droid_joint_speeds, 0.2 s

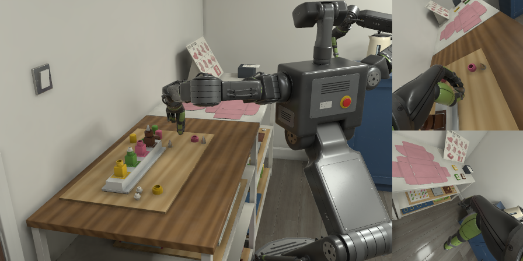R joints -1 114 33 122 -78 74 -136, 383 -306 313, 0 0 -100, 100 0 0, 96, tips 15 -12 123, 21 106 124, 4 106 125, -13 107 122, -28 104 102. L joints 66 122 -80 121 115 -41 -32, 280 470 97, 1 0 -100, -94 35 -1, 10, tips 15 -33 125, 24 -58 126, 6 -58 126, -10 -40 58, -21 -40 53. Torso joints 343. Base. Camera -1220 925 707, 88 -31 -36, -34 -94 -3

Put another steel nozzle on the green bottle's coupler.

[0.00, 0.00, 0.00, 0.01, -0.01, 0.00, 0.00, 0.00, 0.000, 0.000, 0.000, 0.000, 0.000, 0.000, 0.000, 0.000, 0.000, 0.000, 0.000, 0.000, 0.000, 0.000, 0.000, 0.41, 0.25, -0.22, -0.63, 0.56, -0.62, -0.97, 1.00, 0.000, 0.000, 0.000, 0.000, 0.000, 0.000, 0.000, 0.000, 0.000, -0.002, -0.007, -0.005, 0.000, 0.000, 0.000, 0.003, 0.000, 0.000, 0.00]
